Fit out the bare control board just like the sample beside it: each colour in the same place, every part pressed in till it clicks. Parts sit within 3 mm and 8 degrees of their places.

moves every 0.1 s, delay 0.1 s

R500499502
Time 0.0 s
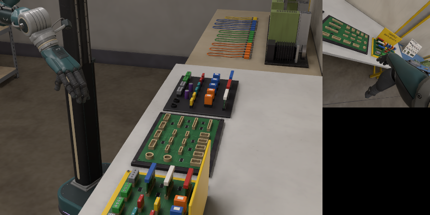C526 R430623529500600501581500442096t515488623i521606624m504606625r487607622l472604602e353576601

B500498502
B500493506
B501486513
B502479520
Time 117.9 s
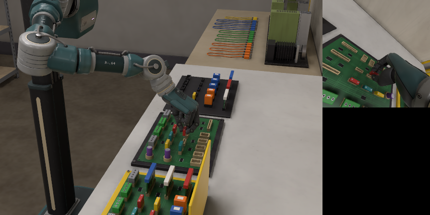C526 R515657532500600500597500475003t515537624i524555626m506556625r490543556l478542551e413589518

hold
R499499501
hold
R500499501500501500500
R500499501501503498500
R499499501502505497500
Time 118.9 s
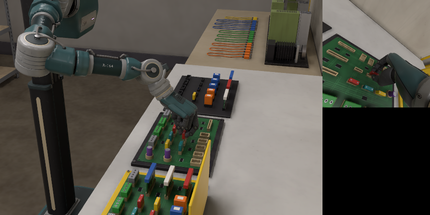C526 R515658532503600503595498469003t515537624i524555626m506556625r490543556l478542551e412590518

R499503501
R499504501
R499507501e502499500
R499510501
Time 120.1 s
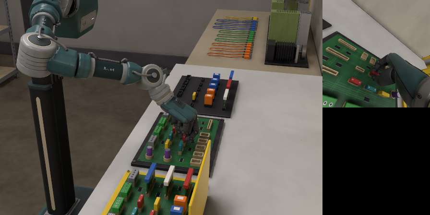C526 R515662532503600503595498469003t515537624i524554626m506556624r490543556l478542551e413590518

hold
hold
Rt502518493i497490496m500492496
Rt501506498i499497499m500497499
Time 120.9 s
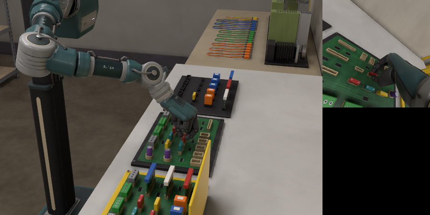C526 R515659532503600502595498469007t515535624i524556626m506557625r490543556l478542551e412589518

R501489512t500494500i500509500m500507500r500498504l501498502
R502496523t500490500i500512499m500511500r500499503l500499503
R505499536r500498507l501498506
R507500547499499501500r500500504
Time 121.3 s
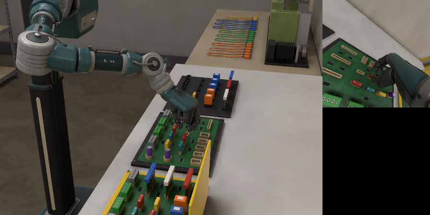C526 R515655535503600502595498469015t515531624i524561626m506562625r490542558l478541552e413589518

R507500552r500500504l500500503e526508506
R507500553r500500502l500500502
R507499553500499500500r500500502l500500502
R507499553500498501500
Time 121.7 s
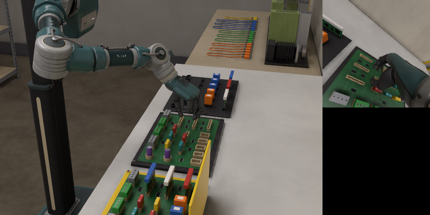C526 R519655557502600502595499470030t514524624i524569625m506569625r490541563l478540558e424593521

R507500553r500499501
R508500554499499500500r500499501e537511519
R507500553499499500500e537510521
R507499553499499501500e537510524
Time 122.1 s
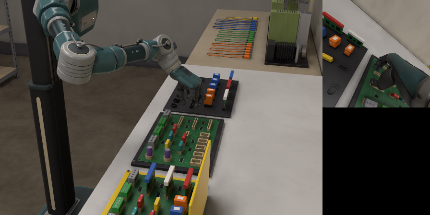C526 R522655580501600501596499472030t514524624i524569625m506569625r490541565l478539559e439599528

R507500553499499501500r500500501e536511527
R508499552e535510530
R506500547500499500500e530509529
R505501540500499500500
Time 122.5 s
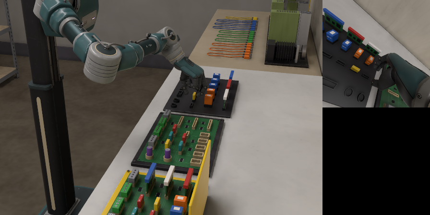C526 R526655602500600500596500473030t514524624i524569625m506569625r490540566l478539559e455603540

R503504527
R501506514
R500504505
R499501502500499500500
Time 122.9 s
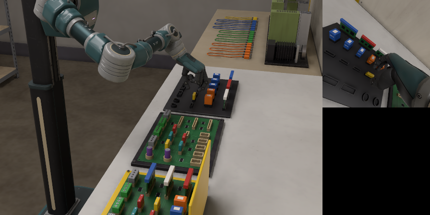C526 R528656614500600500596500474030t514524624i524569625m506569625r490540566l478539559e462606548

hold
hold
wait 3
R500500502
hold
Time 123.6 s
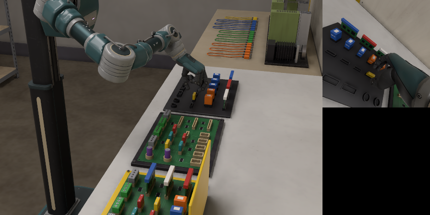C526 R528657615500600500597500475030t514524624i524569625m506569625r490540566l478539559e462607548

hold
hold
R500507501t501503500i500498500m500498500
R501514500t501505500i500496500m500495500
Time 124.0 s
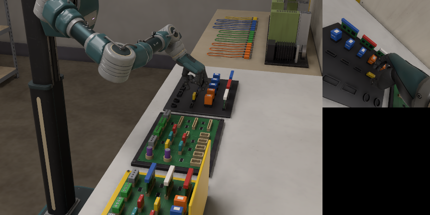C526 R528657615500600500597500475030t514524624i524569625m506569625r490540566l478539559e463607548

R500515500
R499511501t500504500i500496500m500495500
R499506501t500504500i500496500m500495500
Rm500495500
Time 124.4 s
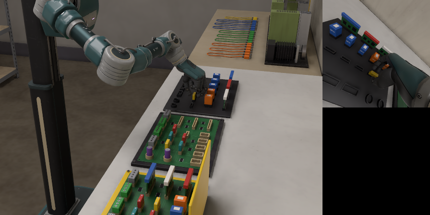C526 R528663615500600500597500475019t515529624i524564625m506564625r490540566l478539559e462609549

Rt500503500i499496500m500495500
Rt500504500i499496500m500495500
Ri500496500m500495500
R500498501t500504500i500496500m500495500
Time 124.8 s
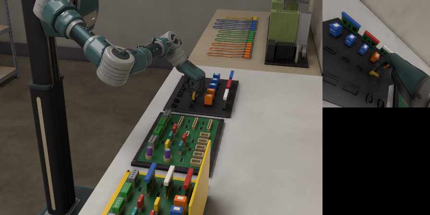C526 R528663614500600500597500475011t515533624i523560625m506558625r490540566l478539559e461610549

R500493501t500502500i500496500m500499500
R499486501t500499500i500496500m500500499e503491498
R498476497i500495500e502486494
R498470491t500507498i500499499m500496498e499484490
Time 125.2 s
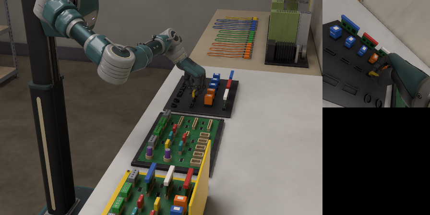C526 R528659614500600500597500475008t515533625i524556625m506556625r490540566l478539559e462608548

R496475477t501517495i499496498m500492497r500500497l500500498e489485481
R493485463t503525490i498493496m499489495e477488473
R492493453t502524491i497490496m499488495r500500497l501500497e469489469
R492498449r500500497e464489469
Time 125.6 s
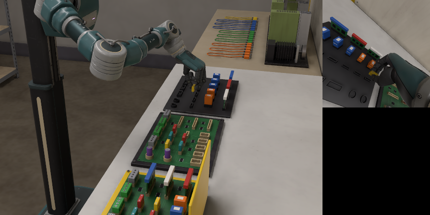C526 R527650602500600500597500475004t516537624i524556625m506555625r490540564l478540557e457602540

R492499447t502521491m499488494r500500497l501501498e462490472
R491500447499501500500i498489495r500500497l500501498e461488474
R491500447r500500497l500500498
R492499447l500500498
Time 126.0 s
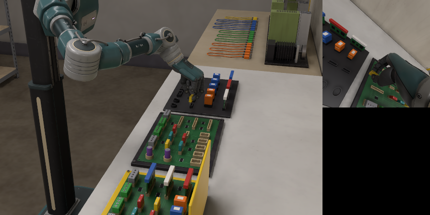C526 R523650578500600500597500474003t516537624i523556625m505555625r490540560l479540555e441597528

R491500447r500501497l500501498
R491502448
R492510452
R494517459t501521492r499501499l500501498
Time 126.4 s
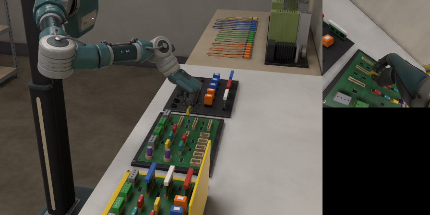C526 R519651555500600500596500474003t516537624i523556625m505554625r490541557l479541552e425592521

R496517473
R497512486
R498506495i499489496r500501499
hold
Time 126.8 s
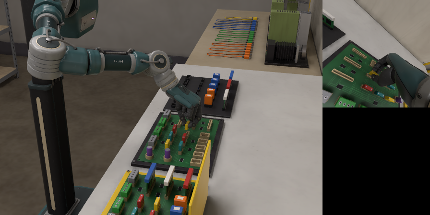C526 R518657544500600500597500474003t516537624i523556625m505554625r490542557l478542551e419592519

hold
hold
R499499502500497498500e498497499
R499499501501494496500e494495498
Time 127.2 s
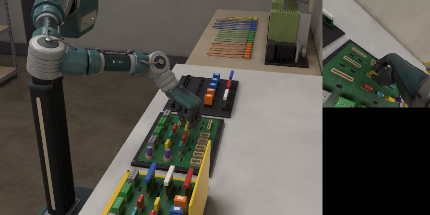C526 R518658544500600500596500474003t516537624i524556625m505554625r490543556l478542551e418592519

R499499501501493496500
R499499501501494496500
R499500501
R499501501
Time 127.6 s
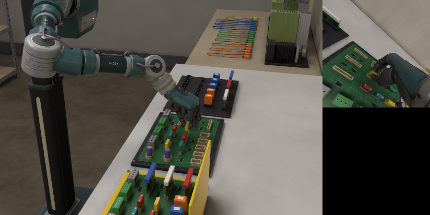C526 R518658544506600501598494483003t516537624i524556625m505554625r490543556l478542551e416591519

R500502502
R500503502
R499504502
R499505501
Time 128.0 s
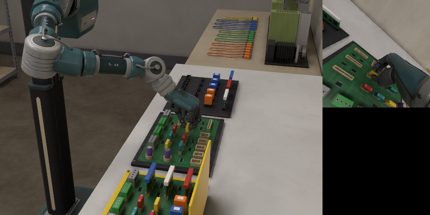C526 R518659544506600501598494483003t516537624i524556625m505554625r490543556l478542551e415591519

R499507501
R499510501
R499513501
R499516501
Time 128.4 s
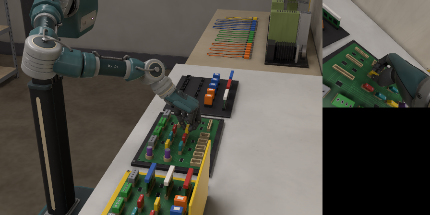C526 R518660544507600501598494483003t516537624i524556625m505554625r490543556l478542551e416592519

hold
hold
R498504501t502523491i498490496
R498500501
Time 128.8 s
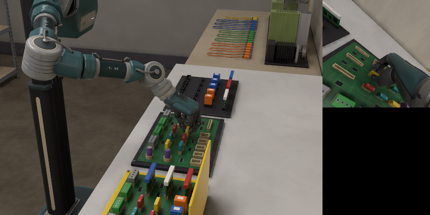C526 R518662544507600501598494483003t515536624i524555625m505554624r490543556l478542551e416593519

R499498501
R499496502
hold
hold
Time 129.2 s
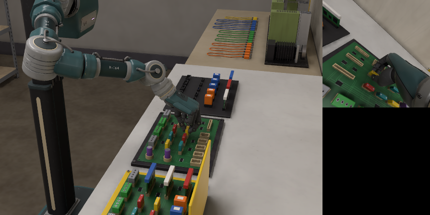C526 R518662544506600501598495483003t516536624i524555625m505554625r490543556l478542551e416592519

R499498502t501517494i498492497m500492496
Rt500506498i499497499m500497499
R499493502t500499500i500501500m500501500
R499486502t500499500i500501500m500501500
R499479502t500499500i500502500m500502500
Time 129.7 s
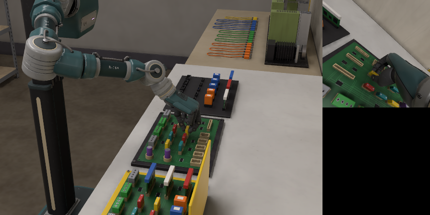C526 R518661544506600501598494483006t515535624i524556625m505555625r490543556l478542551e416592519

R500478504t500498500i500503500m500503500
R504486515t500493500i500508500m500509500r500500503l500498504
R509494526500500501500t500488500i500513500m500514500r500499504l500499503
R513499540500501501500t500484500i500517500m500518500r500498507l501498506e528507507
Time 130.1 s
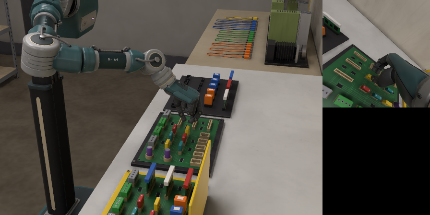C526 R519653546506600501598494483012t515532624i524560625m506559625r490543556l478542551e416590519

R516499549500502501500t500486500i500514500m501515500r500499504l500500503
R517499553499502501500r500501504l500500503
R517500553499502501500r500500502l500500502
R517500554500502501500r500500502
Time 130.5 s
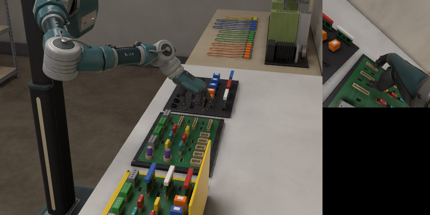C526 R526653565504600501598496481047t515516624i524578625m506578625r490541563l478540556e430595523

R517499553500501501500e542510524
R517499553499501501500r500499501l500500501e542508527
R518499553499502501500r500499501e542508531
R517500554500502501500e540509535
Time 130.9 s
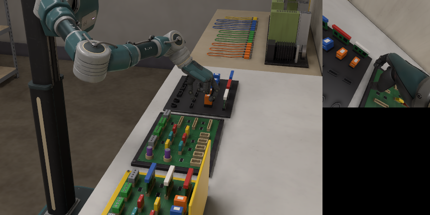C526 R533653588503600501598497479049t515514624i524578625m506579625r490541565l478540558e449600534

R517499554500502501500r500500501l501499501e537507537
R517500553e535506541
R517500552500501501500e532504542
R516500548500502501500e528503541
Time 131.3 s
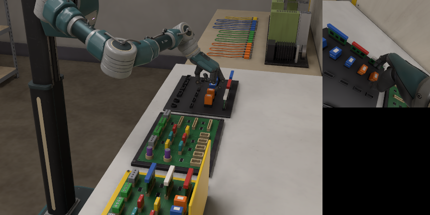C526 R541653611501600500597499476049t515514624i524578625m506579625r490540566l479539559e466603550

R513500542e523502538
R508501529
R504502515
R501502506
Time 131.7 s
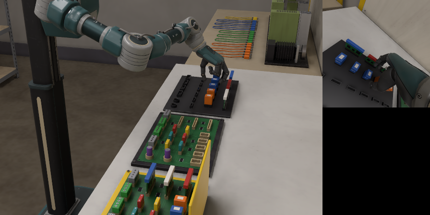C526 R547653628500600500597500474049t515514624i524578625m506579625r490540566l479539560e476604565

hold
hold
R499507501t500503500i500497500m500497500
R499514501t500505500i500495500m500495500
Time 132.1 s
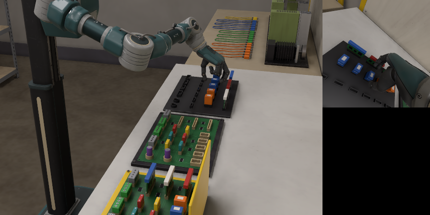C526 R548654630500600500597500474049t515514624i524578625m506579625r490540566l479539560e476605567

R499515501499500500500t500505500
R499511501t500505500i500495500m500495500
R499506502t500504500i500496500m500495500
Rt500504500i500496500m500495500
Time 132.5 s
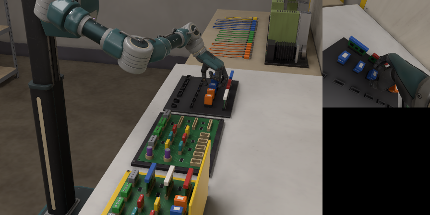C526 R548659630500600500597500474039t515519624i524573625m506574625r490540566l479539560e475607567

Rt500504500i500496500m500495500
Rt499504500i500496500m500495500
Rt499504500i500496500m500495500
R499498501t500505500i500496500m500495500
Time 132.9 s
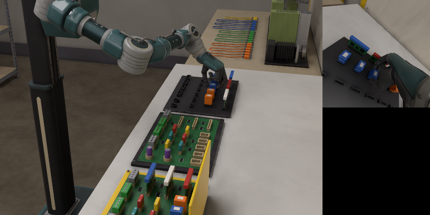C526 R548660630500600500597500474028t515524625i524568625m506567625r490540566l479539560e475608568

R499493501t500501500i500496500m500501500
R499486500t500502499i500499500m500499499
R498475497t501511497i499497499m500495498r500500499l500500499
R497467491t502521494i499493497m499490496r500500497l500500497e501484489
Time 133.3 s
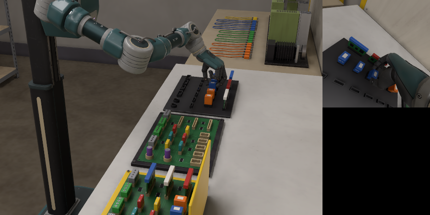C526 R548657630500600500597500474026t515525625i524565626m507566625r490540566l479539560e475607567

R495470478t502525492i498489496m499488495l501500497e495484479
R492479465t502523493r500500497e487487469
R489490455r500500497l501501498e479492463
R489496449m500489496l500500498e474495462
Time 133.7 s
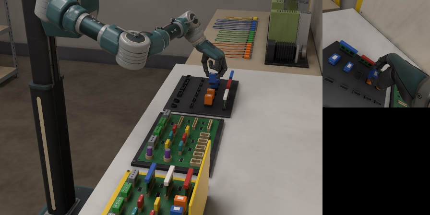C526 R546646620500600500597500474022t515527624i523565625m506565625r490540563l479539557e473600558

R488499448r500500497l500500498e470498463
R488500449r500500497l500500498e469496465
R488500449e468494468
R489499448i499489497r500501497l500501498e466494470
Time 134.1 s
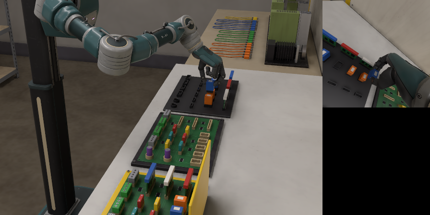C526 R541645597500600500597500474022t515528624i523565625m507565625r490540560l479539554e460599542

R489499448e466493473
R488500448e467491476
R488499448r499501499l500501499
R488499448
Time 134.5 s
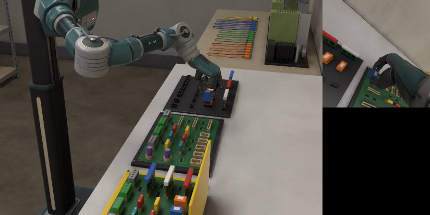C526 R536645574500600500597500474022t515527624i523565625m507565625r490541557l479540552e445595530

R488500448
R489499448t501522493r500501499l500501499
R489498448
R488499448
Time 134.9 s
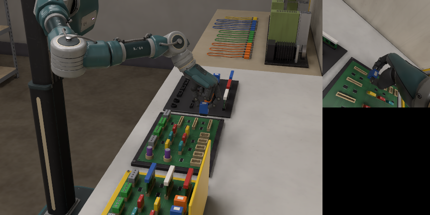C526 R531645551500600500597500475022t515527624i523565625m507565625r490542556l478542551e431592523

R488499448e476491492
R488500449e481492494
R489502449499501499500e482493495
R489506450
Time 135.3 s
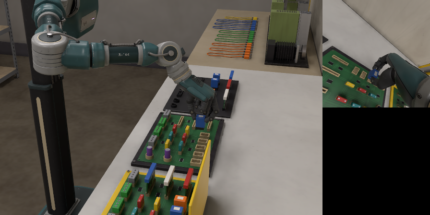C526 R526645528500600500597500474022t515527624i523565625m507565625r490542556l478542551e421589519

R489513454
R491520461
R493519474
R496513487
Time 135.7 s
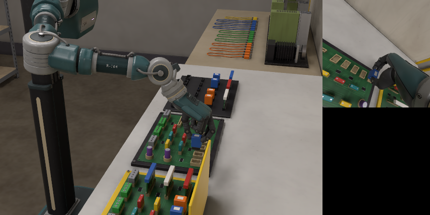C526 R522651507500600500597499474022t515527624i523565625m507565625r490542556l478542551e416589518

R498506496
hold
hold
hold
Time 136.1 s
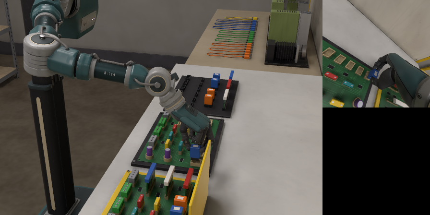C526 R521654503501600499596499474022t514527624i523565625m507565625r490542556l478542551e416590518

hold
R499499502
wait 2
R500499503
R501499503499500501500
R501500503
R500501501
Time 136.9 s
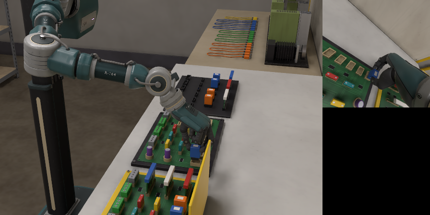C526 R521654504500600499596499474022t514527624i523565625m507565625r490542556l478542551e417590519

R499502501
R499502502
R500503502t503522493r500501500
R500505502
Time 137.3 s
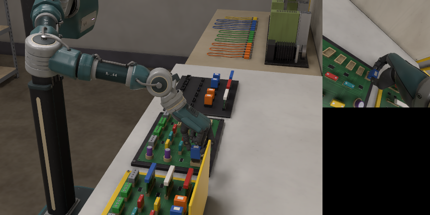C526 R522656504500600499596500474022t514527624i523565625m507565625r490542556l478542551e417590519

R499507501
R498510501
R498513502
R498515502
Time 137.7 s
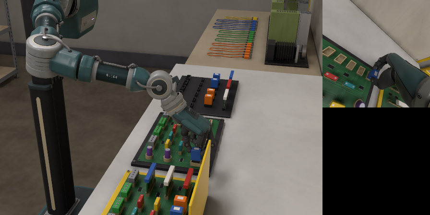C526 R522657504500600498596499474022t515528624i523565625m507565625r490543556l478542551e418591519

R498514501
hold
R498505502
R498500502
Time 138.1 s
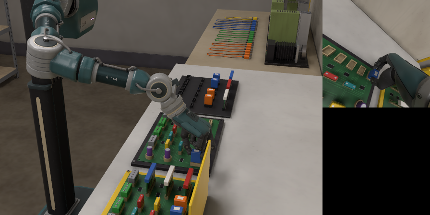C526 R522659504501600498596499474022t515527624i523565625m507565625r490543556l478542551e418592519

R498498502
R498497502
hold
R498497502
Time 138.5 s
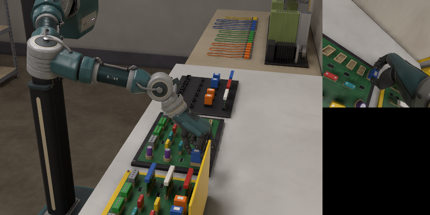C526 R522659504500600499596500474022t515527624i523565625m507565625r490543556l478542551e418592519

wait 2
R499498502t501512497i499494499m499494498
R499497502t500499500i500499500m500499500
R499492502i500501500m500501500
R499487502t500498500i500501500m500501500
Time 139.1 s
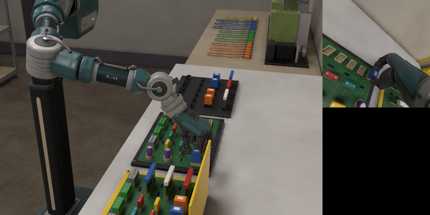C526 R522658504500600498597500474025t515526624i524566626m507566626r490543556l478542551e418591519

R499485503t500498500i500502500m500502500
R499487505t500498500i500503500m500503500
R502492514t500492500i500508500m500509500r500498503l500498503
R505497526t500490500i500510500m500510500r500497504l500499503
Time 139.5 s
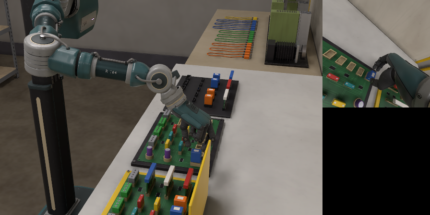C526 R522653505500600498596500474030t515524624i524569626m507569626r490543556l478542551e417590519

R507499541r500499505l501498506e507501502
R508500550r500499503l501499503e509500502
R509500555l501498503
R509500555501500500500r500500502l501499503
